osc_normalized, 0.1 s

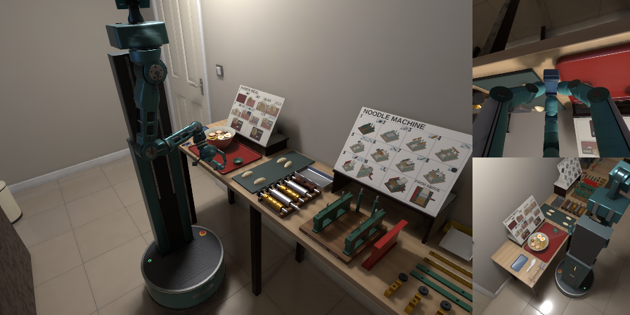R 149 261 74, 16 57 -81, -73 62 29, 17, tips 0 -18 152, 16 9 152, -12 7 150. Base. Camera 1228 -361 836, -72 48 -50, 58 82 -5

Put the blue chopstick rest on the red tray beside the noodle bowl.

[0.000, 0.000, 0.000, 0.000, 0.000, 0.000, 0.83, 0.000, 0.000, 0.000, 0.000, 0.000, 0.000, 0.000, 0.000, 0.000, -0.190, -0.003, 0.051]
